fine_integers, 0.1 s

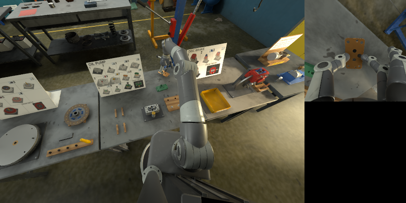R 810 154 40, 0 0 -100, 85 -52 0, 33, tips 0 -29 176, 30 101 174, 0 27 178, -30 104 172. Base. Head 8 60. Camera 6 166 791, 50 7 -87, 14 -99 0
80963,15442,4021,27388,15326,26,3269,0,-2866,17602,3034,10075,17396,0,2733,17842,-3034,10436,17212,0,0,0,1393,10466

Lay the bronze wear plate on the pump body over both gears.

79421,15740,6302,26977,16038,24,1789,0,-2105,17421,3034,9878,17441,0,1406,17456,-3034,10064,17428,6,1,-1,1391,10450
